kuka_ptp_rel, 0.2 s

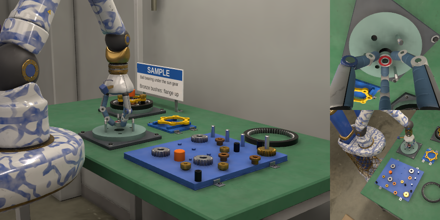R joints -19 29 3 114 -3 37 -63, 448 153 874, 0 0 -100, 6 100 0, 26, tips 0 -21 146, 18 11 146, -18 10 146. Torso joints 526. Base. Camera -350 -1003 1223, 63 74 -22, 76 -65 0

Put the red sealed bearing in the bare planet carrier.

PTP_REL {A1 -0.04, A2 0.21, A3 -0.01, A4 0.04, A5 -0.02, A6 -0.24, A7 0.04}
GRIP(11.1)
